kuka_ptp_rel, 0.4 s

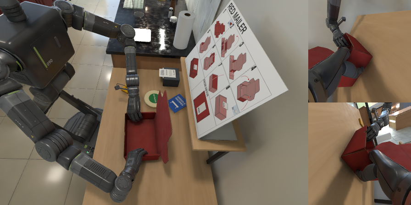R joints 50 24 -14 34 82 -91 -134, 575 -264 829, 39 35 -85, -36 91 20, 5, tips 15 39 122, 21 57 123, 4 59 123, -13 61 121, -28 63 110. L joints 66 26 -95 89 64 -25 -23, 476 -40 822, 34 -12 -93, -6 99 -15, 3, tips 17 -39 123, 19 -59 124, 4 -56 123, -12 -55 120, -27 -58 108. Torso joints 334. Base. Camera 636 -464 1647, -8 56 -82, 97 25 7

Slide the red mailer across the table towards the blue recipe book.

R: PTP_REL {A1 -3.79, A2 0.77, A3 -2.10, A4 11.21, A5 -3.83, A6 2.93, A7 5.80}
R: GRIP(8.3)
R: SET_thumb({thumb_x -4.4, thumb_y -20.0, thumb_z 7.0})
R: SET_index({index_x 0.2, index_y 7.5, index_z 2.6})
R: SET_middle({middle_x -0.2, middle_y 4.7, middle_z 1.8})
R: SET_ring({ring_x -0.2, ring_y 3.5, ring_z 0.8})
R: SET_little({little_x -0.1, little_y 3.2, little_z 0.2})
L: PTP_REL {A1 -0.32, A2 2.55, A3 1.01, A4 0.17, A5 -1.40, A6 0.05, A7 1.36}
L: GRIP(0.0)
L: SET_thumb({thumb_x -1.3, thumb_y -1.5, thumb_z -0.8})
L: SET_middle({middle_x 0.0, middle_y -1.0, middle_z 1.1})
